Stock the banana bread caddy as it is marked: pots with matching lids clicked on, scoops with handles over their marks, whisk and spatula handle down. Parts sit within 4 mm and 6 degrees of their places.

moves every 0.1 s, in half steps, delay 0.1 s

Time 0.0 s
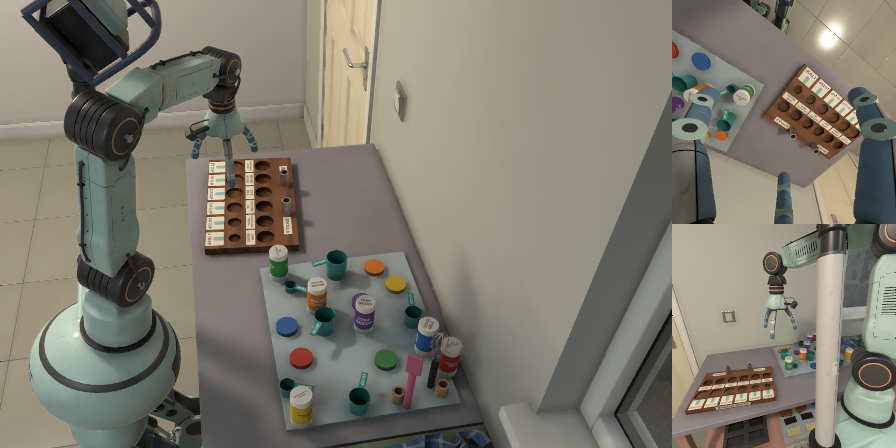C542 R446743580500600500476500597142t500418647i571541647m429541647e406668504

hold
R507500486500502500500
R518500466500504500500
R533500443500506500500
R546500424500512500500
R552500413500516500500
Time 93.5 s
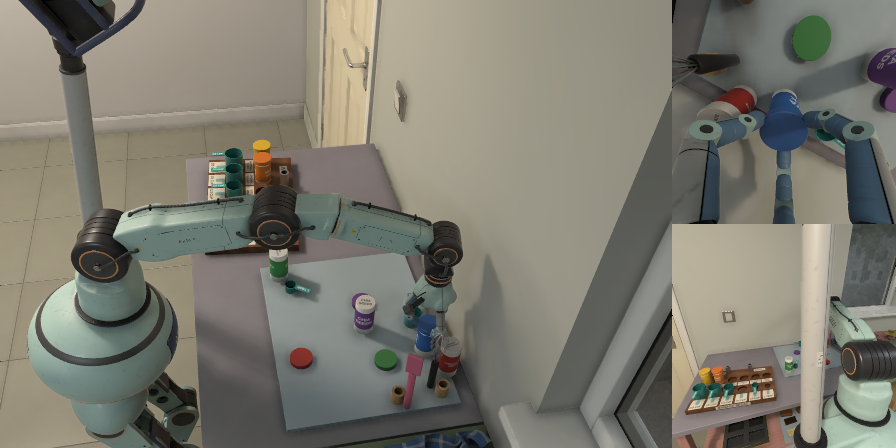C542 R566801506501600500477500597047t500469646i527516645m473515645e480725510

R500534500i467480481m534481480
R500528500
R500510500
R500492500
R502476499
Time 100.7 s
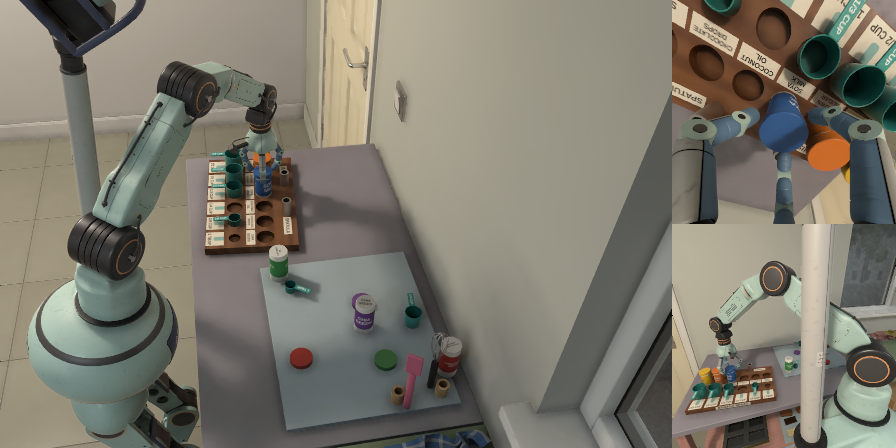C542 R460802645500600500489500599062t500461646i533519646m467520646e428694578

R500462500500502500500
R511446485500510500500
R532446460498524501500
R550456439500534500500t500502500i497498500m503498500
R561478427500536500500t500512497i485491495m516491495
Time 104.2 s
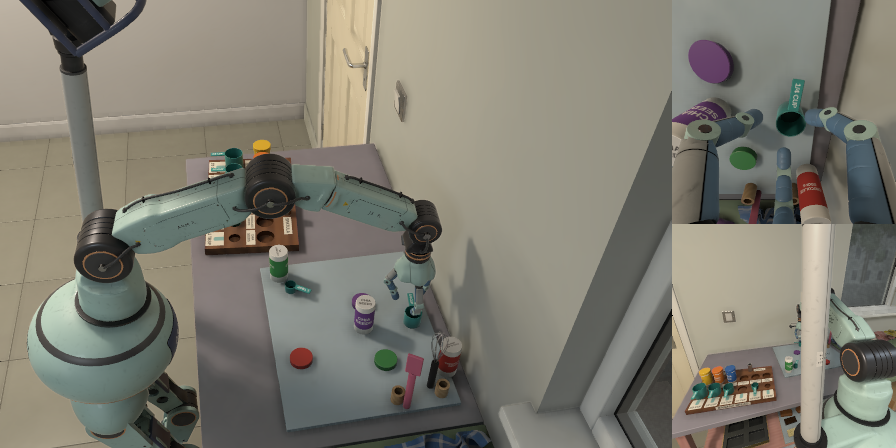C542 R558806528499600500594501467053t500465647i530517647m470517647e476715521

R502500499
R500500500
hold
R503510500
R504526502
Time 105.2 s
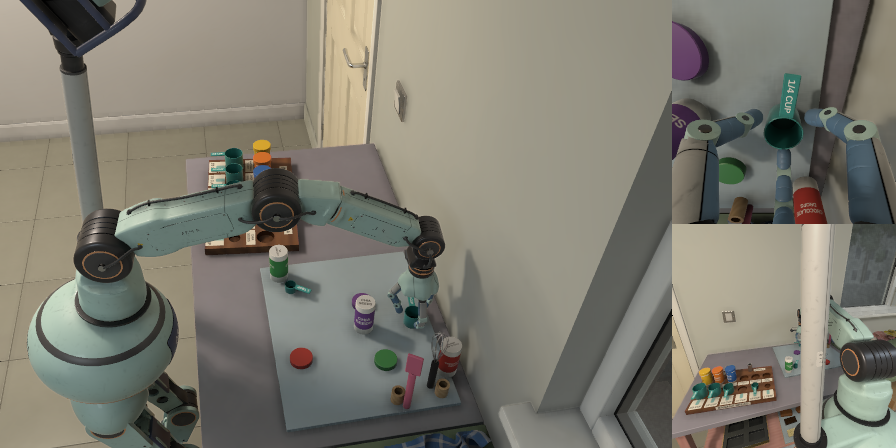C542 R560816526500600500594500467053t500465647i530517647m470517647e479723521

hold
Rt500512500i490494500m510494500
Rt500504499i496498499m504497499
Rt500504500i496498500m504498500
Rt500501500i499500500m501500500
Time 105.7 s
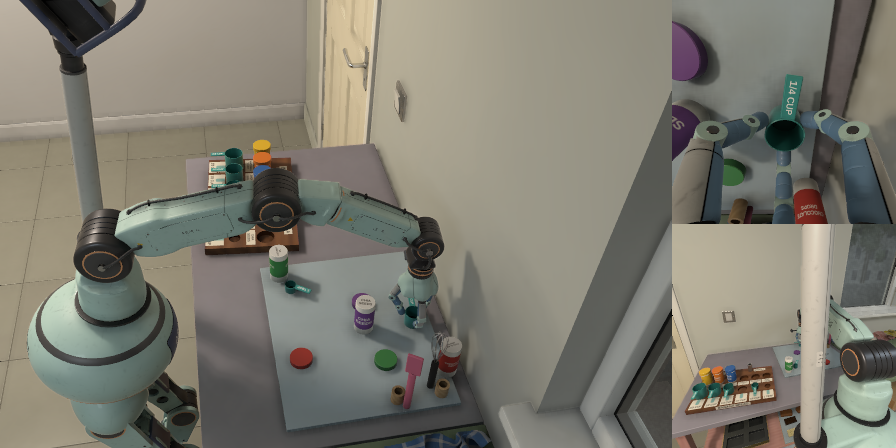C542 R560816526500600500594500467042t500472647i525514647m475514647e479722521

Rt500505499i494497498m506497498
Rt500509498i490494497m510494497
Rt500510497i488493495m512493495
hold
hold
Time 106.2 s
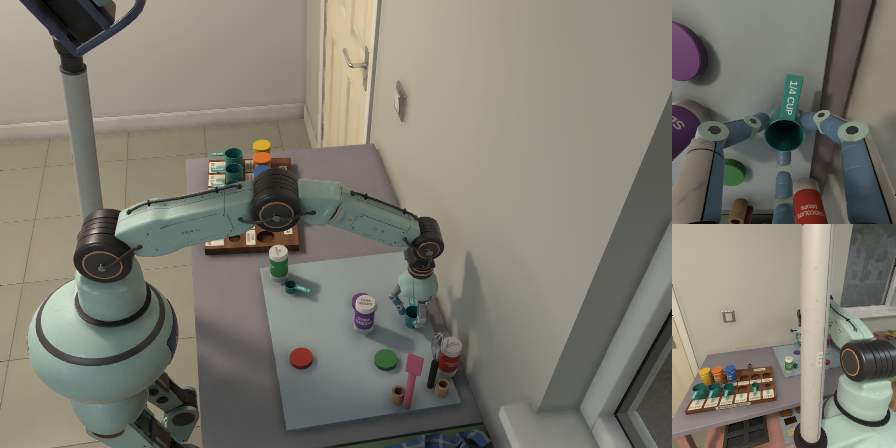C542 R560816526500600500594500467038t500474646i524514646m477513646e479722521

hold
R497476503500498500500
R489450509500492500500
R466442531500482500500
R440452553500474500500
R424466568500468500500
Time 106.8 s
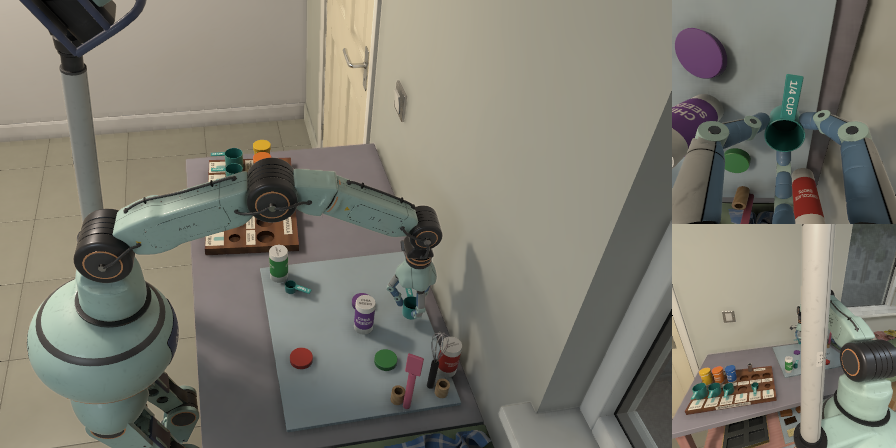C542 R557808529500600500596500473038t500474646i524514646m477513646e476714522

R419478572500466503500
R419488572500466503500
R421492570501466502500
R418494573501464502500
R419496572500464500500
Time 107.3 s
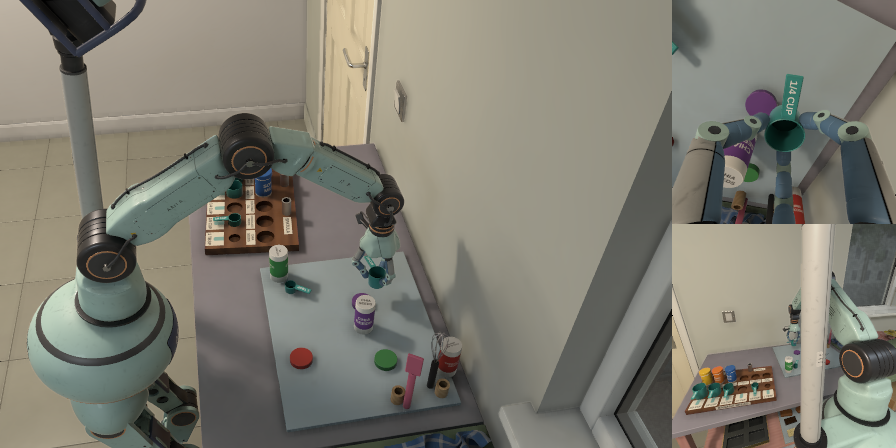C542 R536802548500600500600500505038t500474646i524514646m477513646e463694531

R419498572500464500500
R419498572500462503500
R422498569500462503500
R422498569501464502500
R421498570501464502500
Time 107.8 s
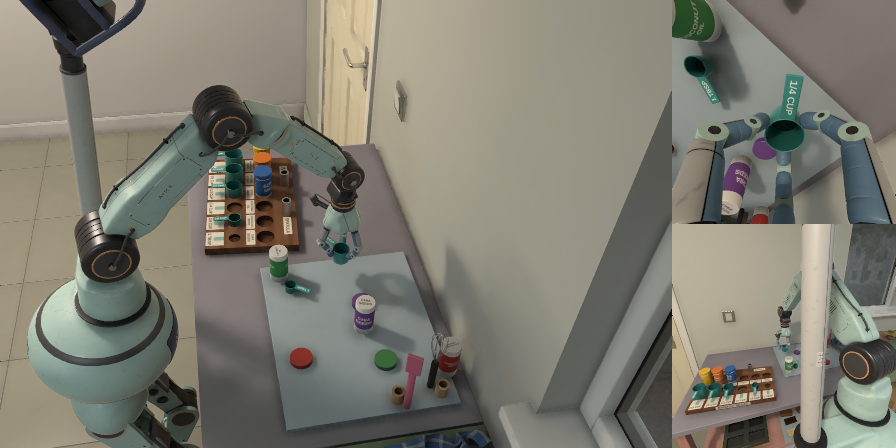C542 R514801567500600499592500539038t500474646i524514646m477513646e451685539

R422498569500464500500
R422496572500462500500
R418498573501462502500
R418498573501462502500
R419498572501464502500m511495496
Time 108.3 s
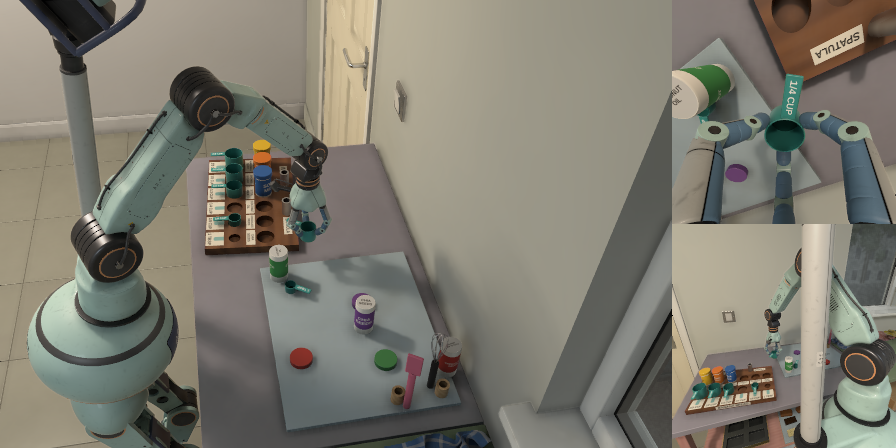C542 R492801586501600500573500568038t500474646i524514646m477513646e441679547

R419500574501466502500
R420500576500466500500
R421502577500468500500
R421506577500470503500
R423512576500472503500
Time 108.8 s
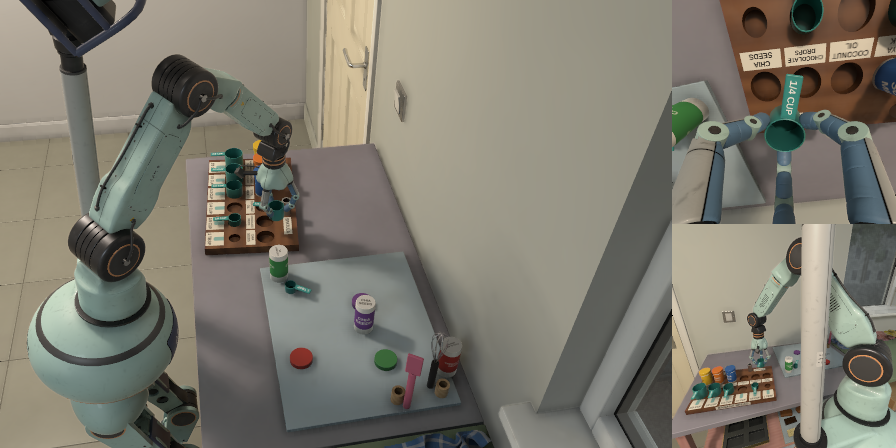C542 R470801606501600500548500588038t500474646i524514646m477513646e431678556

R423516573501476502500
R417524563501482502500
R415530549501488502500
R429528531
R448522516
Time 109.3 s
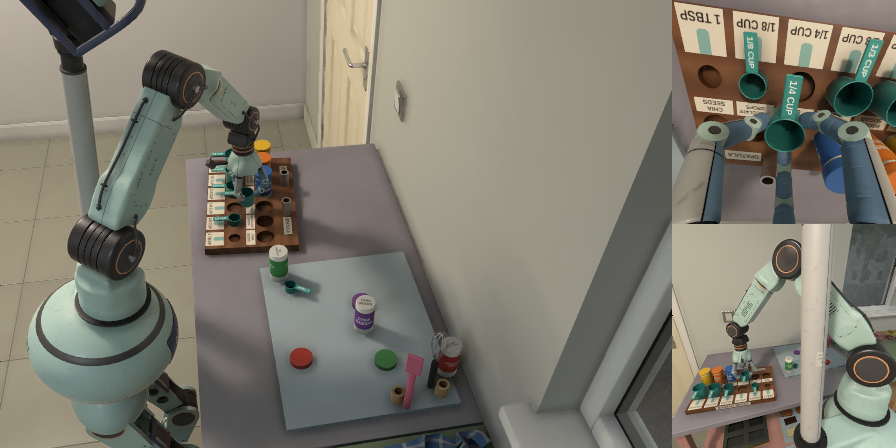C542 R450805623500600499530501595038t500474646i524514646m477514646e424682568

R471512506
hold
hold
R502500499500498500500
hold
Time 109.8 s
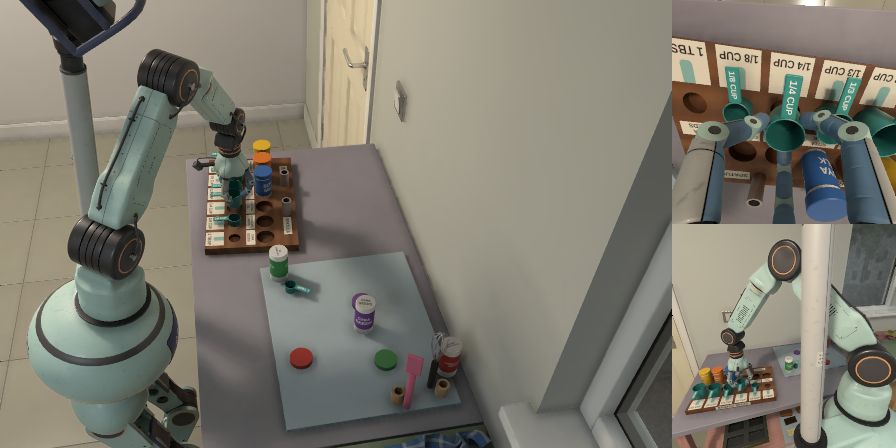C542 R441809626500600500529500596038t500474646i524514646m477514646e421683570

R500502500
R500512500
R500524500
R500530500
R500528500
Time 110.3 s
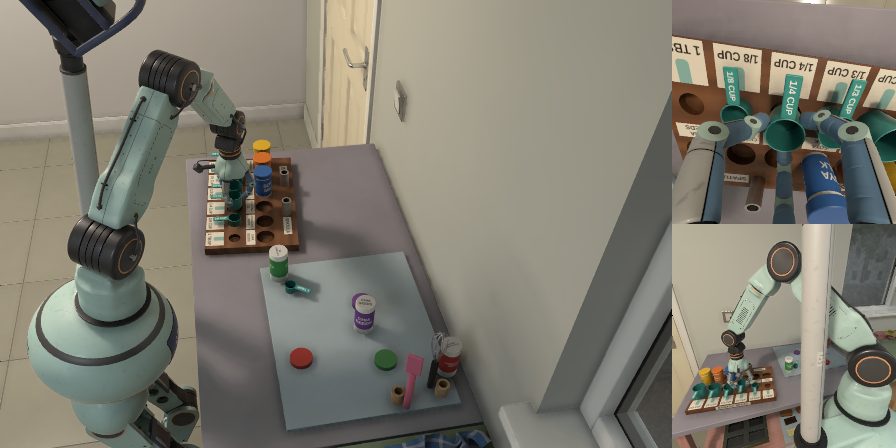C542 R441812626500600500528500596038t500474646i524514646m477514646e422684572

R500518500
hold
hold
Rt500507497i492495497m508496497
Rt500502499i497498499m503499499
Rt500499500i501500500m499501500
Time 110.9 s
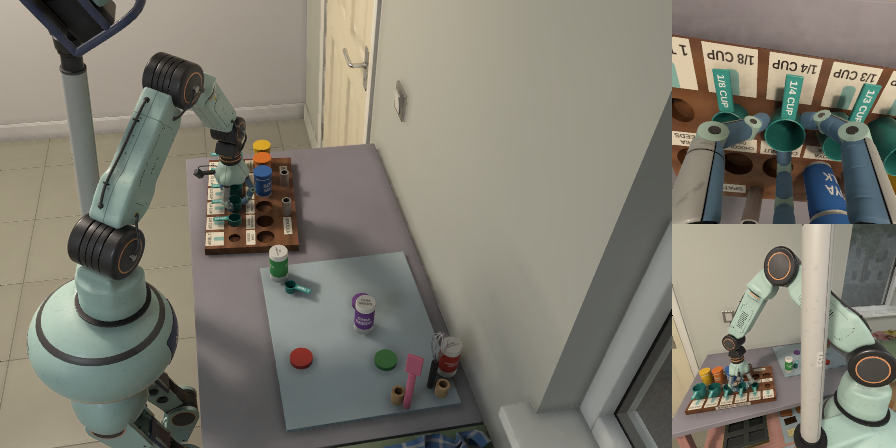C542 R441816626500600500528500596038t500474646i524514646m477514646e422686574

Rt500497500i503502500m497501500
Rt500495500i504502500m496502500
Rt500493500i505503500m495503500
Rt500495500i503502500m497502500
Ri501501500
hold
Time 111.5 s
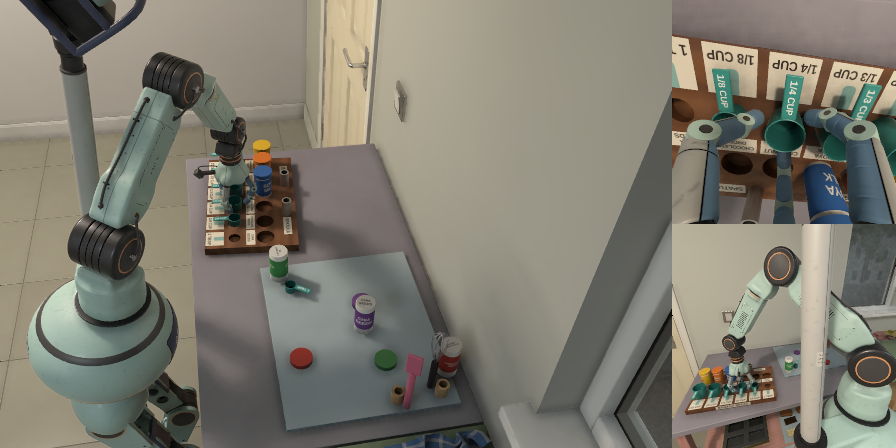C542 R441816626500600500528500596051t500466646i529517646m471517646e422686574

hold
R500474500
R506448498
R536438490
R571442482t500494500i506503500m494503500
R584452463
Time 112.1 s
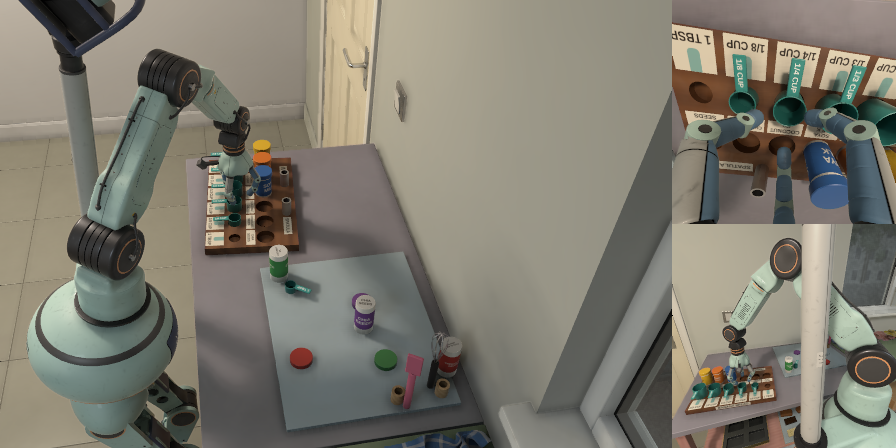C542 R446805625500600500528500596052t500466646i529517646m471517646e422682569

R580460443
R574466426t500498500
R566470417t500499500m499501500
R561476411
R558480411
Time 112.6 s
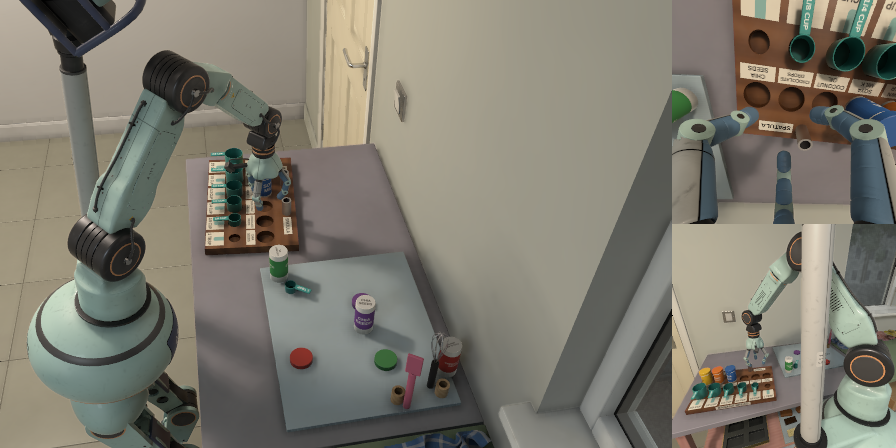C542 R466795607499600500528500596064t500460646i535520646m466520646e428676556

R557482407
R554482406
R553484405
R553486405
R551488406
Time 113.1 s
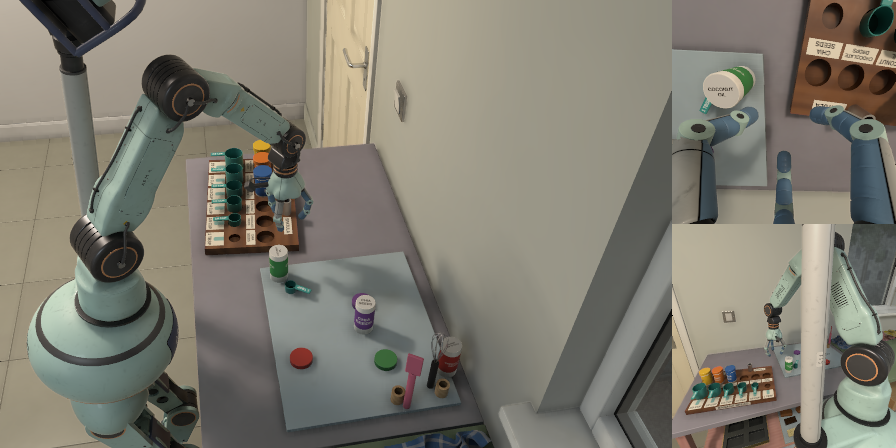C542 R480791584499600501528500596064t500460646i535520646m465520646e431671541

R550492405
R552494403
R552494403
R550496402
R550498402
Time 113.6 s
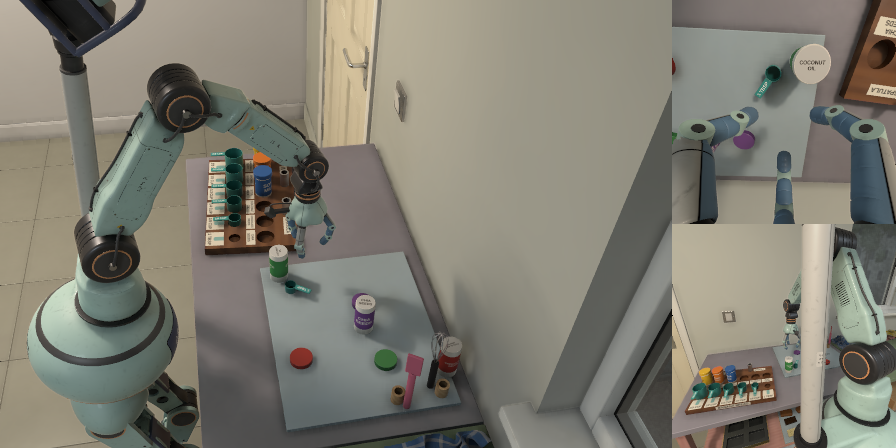C542 R495788556499600501528500596065t500460646i535520646m465520646e434670531

R552498403
R552498403
R552500403
R552502403
R553506405
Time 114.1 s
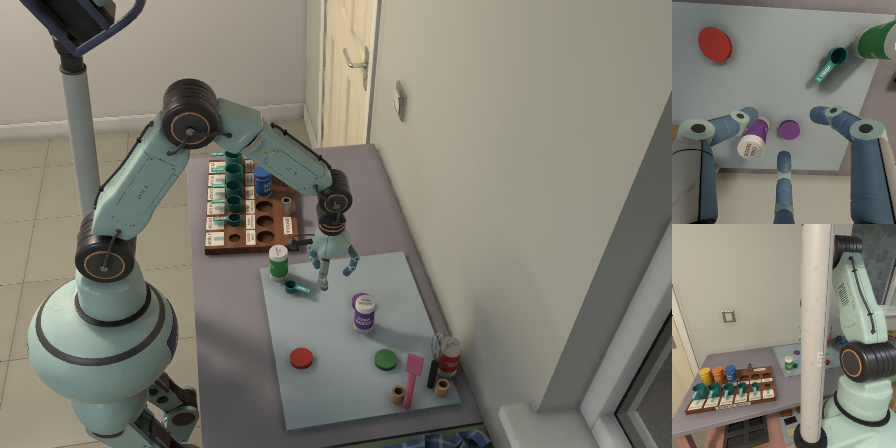C542 R509788529499600501528499596065t500460646i535520646m465520646e440672521

R554512406
R557520410
R558530414
R561546424
R564558440
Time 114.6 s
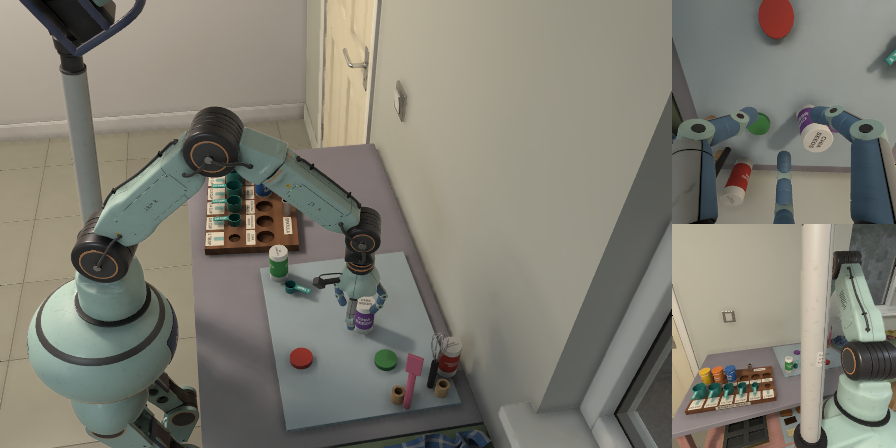C542 R525794505499600501528500596065t500460646i535520646m465520646e452681512

R567570459
R566574475
R553566491
R537550500
R518526503
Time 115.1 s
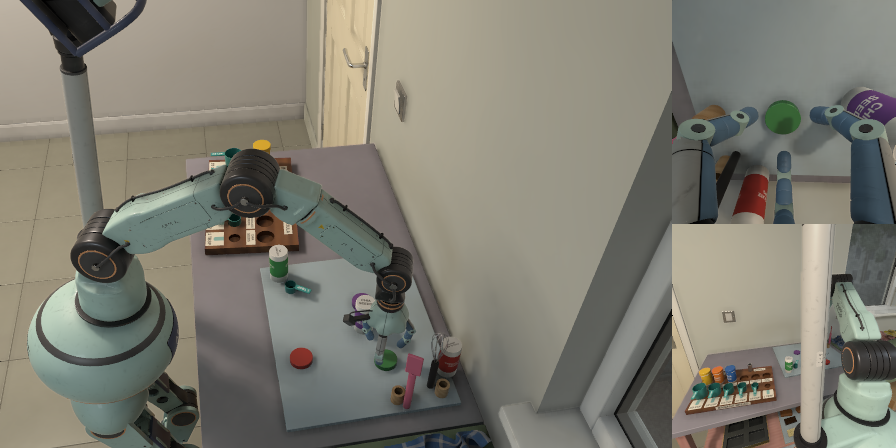C542 R541811496499600500528500596065t500460646i535520646m465520646e468700506

hold
R501500502
hold
R500504500
R500516500
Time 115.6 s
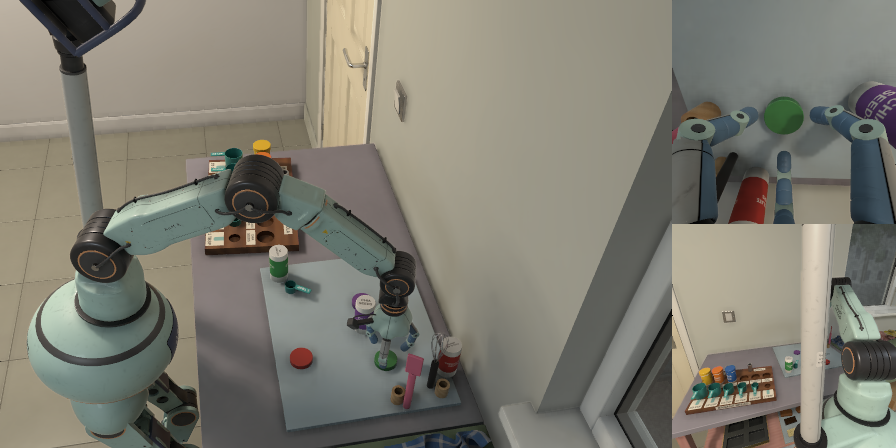C542 R542813497500600500528500596065t500460646i535520646m465520646e470703506

R500530500
R500534500
R500532500
R500518500
hold
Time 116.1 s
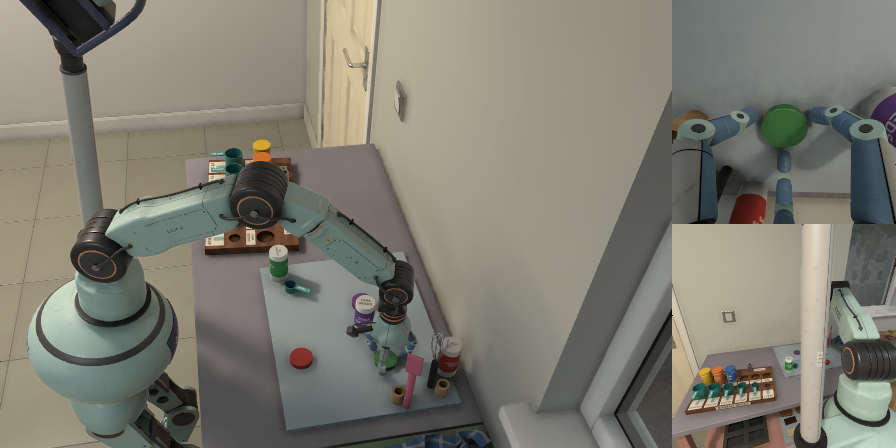C542 R542821496500600500528500596065t500460646i535520646m465520646e472707506

hold
Rt500506500i495497500m505497500
Rt500512500i490494500m510494500
Ri490494500m510494500
Rt500507498i491495497m509495497
Rt500516494i478487490m522487490
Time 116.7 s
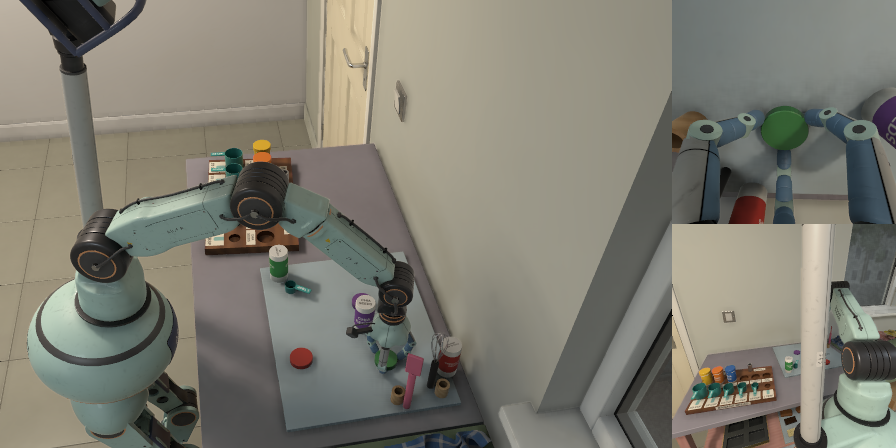C542 R542821497500600500528500596050t500468647i529517647m471517647e473707506

R500502500t500527487i466481480m534480480
Rt500529486i465480479m535480478
Ri466481480
hold
Rt500527488m535479479
